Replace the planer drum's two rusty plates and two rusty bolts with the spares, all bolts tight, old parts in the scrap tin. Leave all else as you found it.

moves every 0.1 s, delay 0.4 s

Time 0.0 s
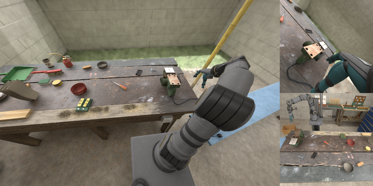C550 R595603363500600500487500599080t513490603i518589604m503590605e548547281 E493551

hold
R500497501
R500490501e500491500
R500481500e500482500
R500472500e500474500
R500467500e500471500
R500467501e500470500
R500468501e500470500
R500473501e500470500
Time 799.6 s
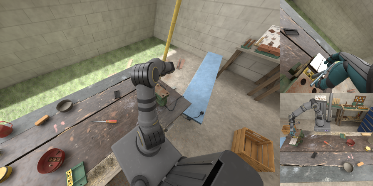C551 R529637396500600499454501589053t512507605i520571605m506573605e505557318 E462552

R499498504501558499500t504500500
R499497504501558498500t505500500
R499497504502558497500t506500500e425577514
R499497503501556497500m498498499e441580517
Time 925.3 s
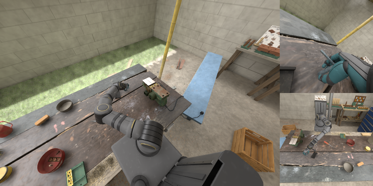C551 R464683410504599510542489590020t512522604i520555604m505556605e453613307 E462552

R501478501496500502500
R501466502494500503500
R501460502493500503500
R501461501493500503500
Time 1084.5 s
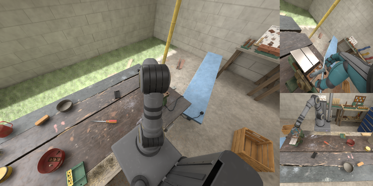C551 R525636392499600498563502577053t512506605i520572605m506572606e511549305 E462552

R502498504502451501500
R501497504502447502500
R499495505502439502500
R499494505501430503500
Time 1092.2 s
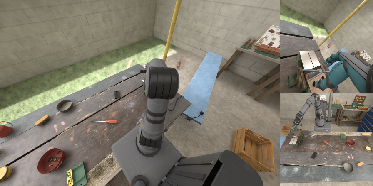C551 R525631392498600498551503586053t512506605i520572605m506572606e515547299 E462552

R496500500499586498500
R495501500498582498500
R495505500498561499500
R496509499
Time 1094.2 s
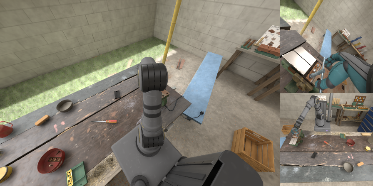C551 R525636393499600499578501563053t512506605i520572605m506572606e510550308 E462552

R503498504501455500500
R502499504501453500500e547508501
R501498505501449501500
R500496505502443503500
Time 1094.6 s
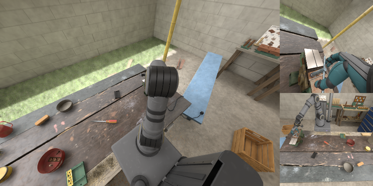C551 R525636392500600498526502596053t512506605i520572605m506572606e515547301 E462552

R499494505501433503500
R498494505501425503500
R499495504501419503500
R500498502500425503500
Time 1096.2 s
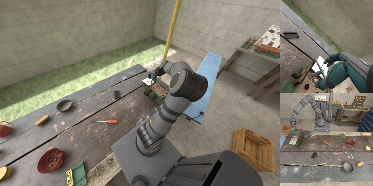C551 R525634393501600498459502591053t512506605i520572605m506572606e537553302 E462552

R499492500501551499500e474499503
R500494501501558498500e477503512
R500496501501566497500
R500497502501575497500
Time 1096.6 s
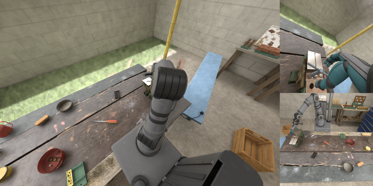C551 R525632392499600498515502599053t512506605i520572605m506572606e520547299 E462552

R500497501501581497500
R498498501500584497500
R497499500499586497500
R496500500498586498500
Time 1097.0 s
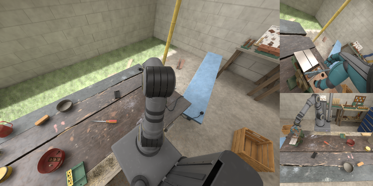C551 R525630392497600498568503573053t512506605i520572605m506572606e513547301 E462552

R495502500498579498500
R496506500498556498500
R496511499
R498515499
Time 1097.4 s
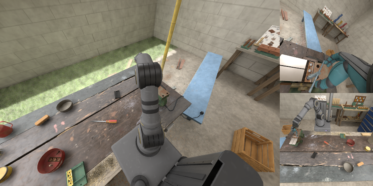C551 R525630392498600501600502495053t512506605i520572605m506572606e507554315 E462552

R499517499
hold
R500508500
hold
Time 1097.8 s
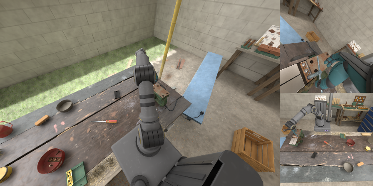C551 R524631392500600500580500441053t512506605i520572605m506572606e505566329 E462552

hold
hold
R501499500500476501500e502482485
R502499500500451501500
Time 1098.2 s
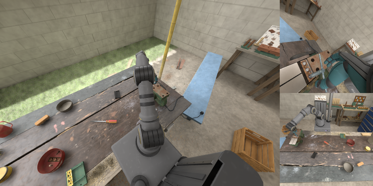C551 R524635392501600500579499439053t512506605i520572605m506572606e504568331 E462552

R502499499500429500500
R501499499500419500500
R501499500500415500500
R500499500500414500500
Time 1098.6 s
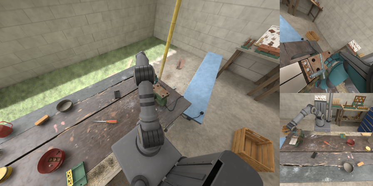C551 R524636392500600500584500446053t512506605i520572605m506572606e505568330 E462552

R500499500500417500500
R500500500500421500500
R500499500501430500500
R501499501501440500500
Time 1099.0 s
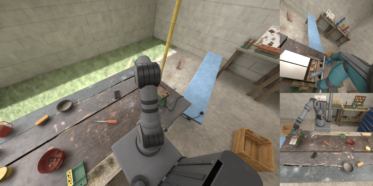C551 R525636393499600500597501525053t512506605i520572605m506572606e507555316 E462552

R502498502502449499500
R503498503502455499500e530501494
R502499504502454500500
R502498504501451501500
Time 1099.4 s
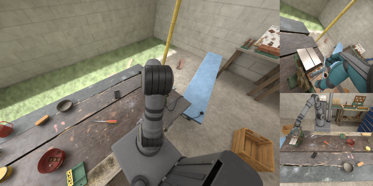C551 R525636392499600498549503587053t512506605i520572605m506572606e512548303 E462552

R500497505502447502500
R499495505502439502500
R499494505502429503500
R499495504502421503500
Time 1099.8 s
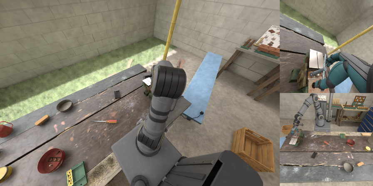C551 R525637392501600498502502600053t512506605i520572605m506572606e520548301 E462552

R500496504501417503500
R501499502501431502500
R501500501500454502500
R502501499499485501500
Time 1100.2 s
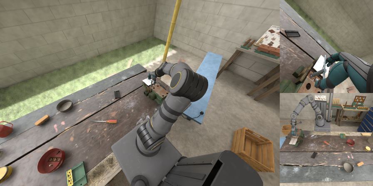C551 R524636393502600498441503581053t512506605i520572605m506572606e538553303 E462552

R501499499499511501500
R501498499500529500500
R500498499500538500500
R501496499500549500500
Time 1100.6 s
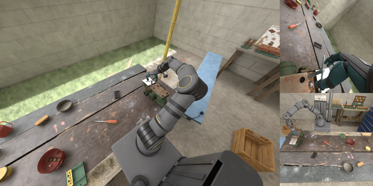C551 R524635394500600500403500526053t512506605i520572605m506572606e551568314 E462552

R501494499500562500500
R501492499500569500500
R501493498500568499500
R501493498500563499500
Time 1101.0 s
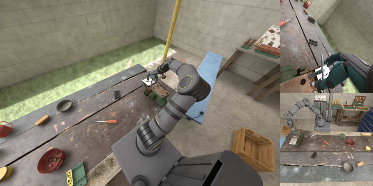C551 R525635394500600500413500550053t512506605i520572605m506572606e549564310 E462552

R501492498501558499500
R500490499502553500500
R499489500502549500500
R499490500502548500500
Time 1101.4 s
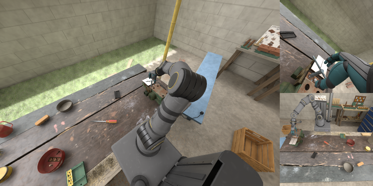C551 R525633393500600498464502593053t512506605i520572605m506572606e535552302 E462552

R499493500501553499500e476500505
R500495501501561498500
R500496501501569497500
R500497502501577496500
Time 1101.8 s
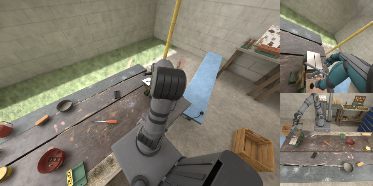C551 R525631392499600498519502598053t512506605i520572605m506572606e519547298 E462552

R499498501500582496500
R498499501500585497500
R497500500499586497500
R496500500499586498500
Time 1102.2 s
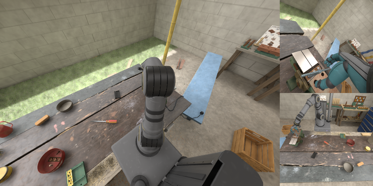C551 R525630392497600499573503569053t512506605i520572605m506572606e513548301 E462552

R496503499498572498500e497546553
R496507499498548499500
R497512499
R499516499
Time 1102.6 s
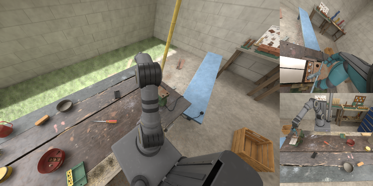C551 R525630393499600501599502488053t512506605i520572605m506572606e507555316 E462552

R500516499499490500500
R501511500500464500500
R502505500500440500500
R502501499500424500500
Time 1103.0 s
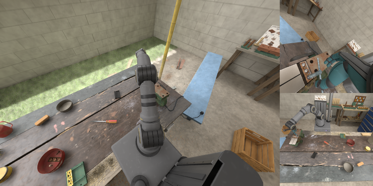C551 R524632392500600500580500440053t512506605i520572605m506572606e506566329 E462552

R502500499500417500500
R501500499500415500500
R500500500500416499500
R500499500500420499500
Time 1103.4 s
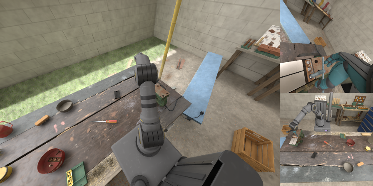C551 R525635392500600500596500471053t512506605i520572605m506572606e506563326 E462552

R500499500500425500500
R500499500500435500500e523491476
R501498502501444500500
R502498503502451500500
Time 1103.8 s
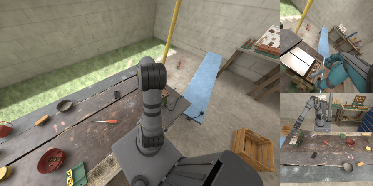C551 R525635393499600499584501555053t512506605i520572605m506572606e510551310 E462552

R503498504502453500500
R502499504502451500500
R502498504502448501500
R500496505502443502500
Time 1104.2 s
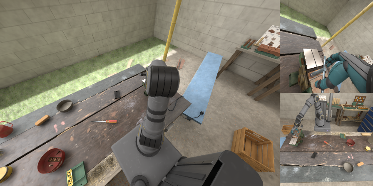C551 R525636392500600497530502595053t512506605i520572605m506572606e516548301 E462552

R499494505502434503500
R499494505501425503500
R500495504501418503500
R501498503501423502500
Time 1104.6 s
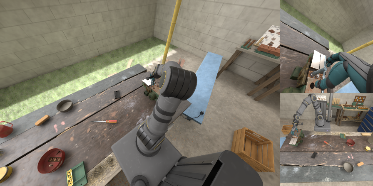C551 R525637392502600498480503598053t512506605i520572605m506572606e527549301 E462552

R501500501500444502500
hold
hold
hold
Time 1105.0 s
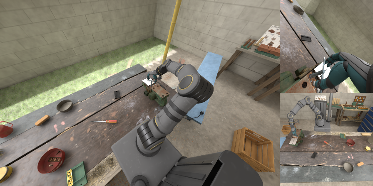C551 R524635394502600499418502557053t512506605i520572605m506572606e547560306 E462552

hold
hold
R500498500500524500500
R501497500500549500500
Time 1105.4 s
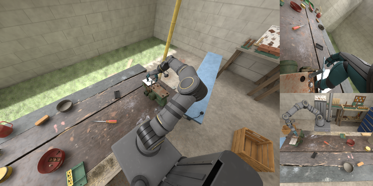C551 R524635394500600500403500523053t512506605i520572605m506572606e553571315 E462552

R501494499500571500500
R502492498500580500500
R502492497501578500500
R502493497501572499500
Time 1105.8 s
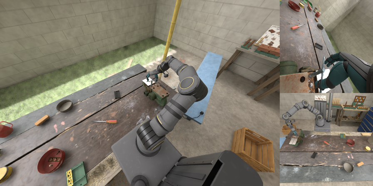C551 R524635394500600499405500531053t512506605i520572605m506572606e553571314 E462552

R502492497501565499500
R501491499502558499500
R500489500502553500500
R499489500503550500500
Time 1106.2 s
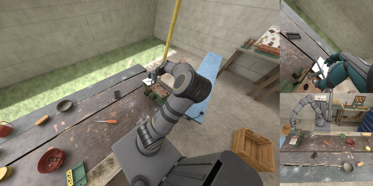C551 R525633393500600498455502589053t512506605i520572605m506572606e540555303 E462552

R499491500502553500500e472499502
R499493501501561498500
R499495501501569498500
R500496501501577497500
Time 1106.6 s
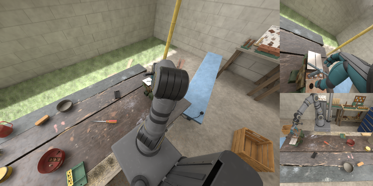C551 R525632392500600498514502599053t512506605i520572605m506572606e521547299 E462552

R500497501501582496500
R499498501500585496500
R497499500499586497500
R496500500499586498500
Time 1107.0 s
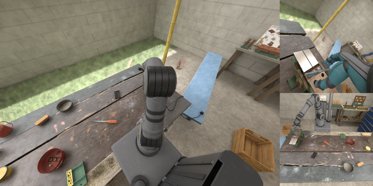C551 R525630392497600498569503572053t512506605i520572605m506572606e514547301 E462552

R495502500498577498500
R496506500498554498500
R496511499
R498515499
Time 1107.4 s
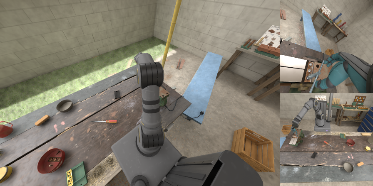C551 R525630392498600501600502493053t512506605i520572605m506572606e509554316 E462552

R499516499499497500500
R501512500500476500500e502486488
R501507500500456500500e503473473
R502502499500442500500
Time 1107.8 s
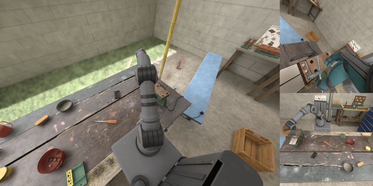C551 R524631392500600500580500440053t512506605i520572605m506572606e506566329 E462552

R501500499500435500500
R501499499500433500500
R501499500500432500500
R501499500500432500500
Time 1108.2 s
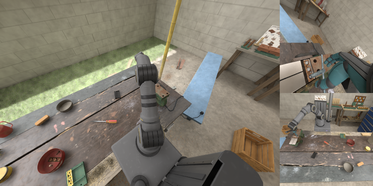C551 R524635392500600500592500461053t512506605i520572605m506572606e507564328 E462552

R500499500500439500500
R500499500500458500500
hold
hold
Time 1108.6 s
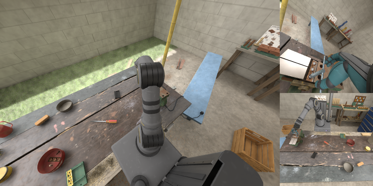C551 R525635392500600500596500529053t512506605i520572605m506572606e509554314 E462552

R500500501500497500500
hold
R500500500
hold
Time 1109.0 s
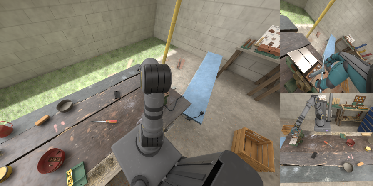C551 R525635392500600500574500567053t512506605i520572605m506572606e512549305 E462552

R500500500500508500500t500505500i500496500m500495500
R499500500500528500500t500510500i500490500m500490500
R498500500500550500500t500512500i500488500m500488500
R498500500500565500500t500511500i500488500m500489500
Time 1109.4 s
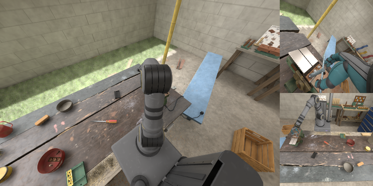C551 R525635392500600500573500569053t512506605i520572605m506572606e512549305 E462552

R497500500500573499500t500504500i500495500m500494500e489529549
R497500500500575499500t500504500i500496500m500496500
R496500500500568499500t501500500i500499500
R497500500499547499500t501505499i500497499m500497499
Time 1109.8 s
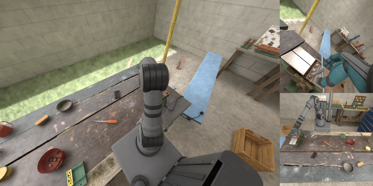C551 R525635392499600500590501544034t512515605i520562605m506562606e511550308 E462552

Rt500501500i500499500m500499500
R499500499t500502500
Rm500501500
R500500500500501500500
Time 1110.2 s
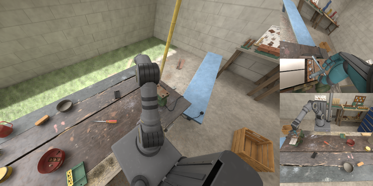C551 R524635392500600501596500472025t513520605i520557605m506557606e507559322 E462552

hold
hold
hold
hold
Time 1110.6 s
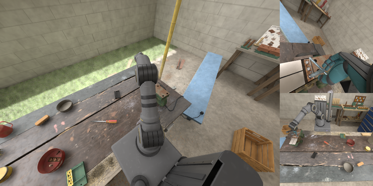C551 R524635392500600500591500458022t513522605i520556605m506557605e507564327 E462552

hold
R500511502500498501500
R500522503500497501500
R501530503
R501530502
R500522501
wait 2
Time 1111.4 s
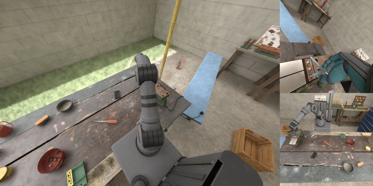C551 R524637393500600500591500459022t513522605i520556605m506557605e507564328 E462552

Rt500503500i500497500m500497500
Rt500506500i500495500m500495500
R500500500i500495500
Rt500505500i500494500m500495500
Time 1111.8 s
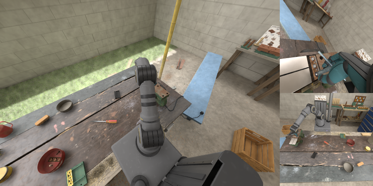C551 R524645393499600499592500460022t513522605i520556605m506557605e506567330 E462552

Rt500505500i500494500m500495500
Rt500505500i500494500m500495500
Rt500505500i500494500m500495500
Rt499500500i500499500m500495500
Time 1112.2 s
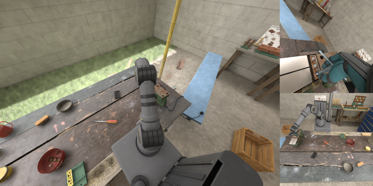C551 R524646393499600500592500460014t513526605i520552606m506553605e506567330 E462552

Rt500505499i499497499m499498499
Rt501509497i498496498m499497498
Rt501510496
Rm500497498
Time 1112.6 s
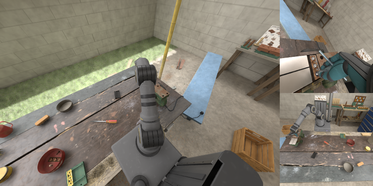C551 R524646393499600500592500460005t513530605i521547606m506548606e506567330 E462552

Rt500508497i499495498
hold
Ri499494498
hold
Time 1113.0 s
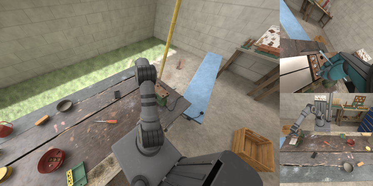C551 R524646393499600500592500460004t513531605i520547606m505548606e506567330 E462552

hold
R503493502499497502500t501508498
R506488503498492504500
R512488506497483509500
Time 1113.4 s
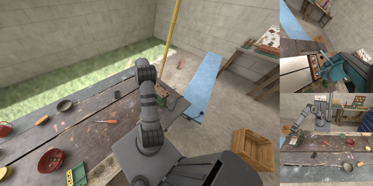C551 R524646393499600500592500460003t513531604i520547606m505547605e506567330 E462552

R518492508495475514500t501509497m500496498
R522497510494469517500
R523499511493467518500t501510496i499494497
R520500510494470516500i499493497
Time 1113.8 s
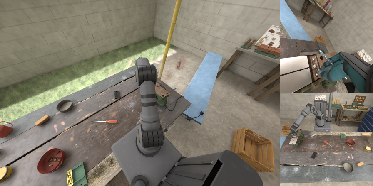C551 R525644393498600499593501462003t513531604i520547606m505547605e507566329 E462552

R516500509496476512500
R510500506498485508500
R506500503499492504500
hold
